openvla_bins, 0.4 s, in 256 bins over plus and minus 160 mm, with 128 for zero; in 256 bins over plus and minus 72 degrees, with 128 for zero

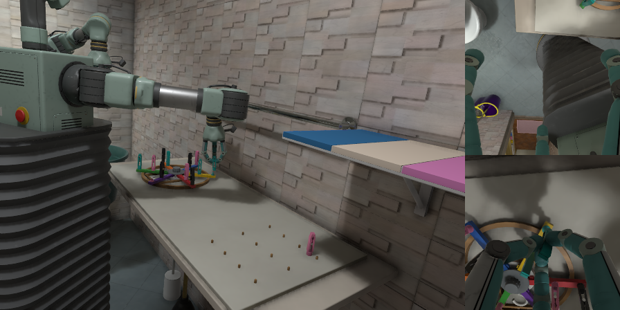R -74 18 1267, -2 92 40, 1 40 -92, 6, tips 0 -7 145, 13 6 145, -11 5 146. L -518 -247 1211, -10 96 25, 93 18 -33, 142, tips 0 82 147, 71 -41 147, -71 -41 147. Base. Camera 1279, 10 -96 -25

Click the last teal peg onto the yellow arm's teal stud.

128 129 128 128 126 129 9 128 128 128 128 128 128 128 128 128 128 128 128 128 128 128 255 128 128 128 128 128 128 128 128 128 128 128 128
